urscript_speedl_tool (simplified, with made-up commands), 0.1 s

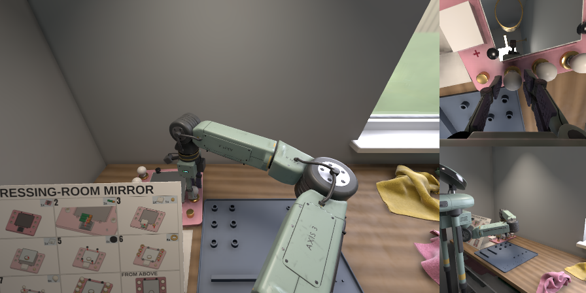R -94 481 434, 0 100 0, 19 0 98, 42. Base. Camera 548, 0 57 83, 100 0 0

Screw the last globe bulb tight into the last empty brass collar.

speedl(in_tool([-0.003, 0.000, 0.000, 0.00, -0.01, -2.06]), a=5)
rq_move(166)
set_base([0.000, 0.000, 0.00])
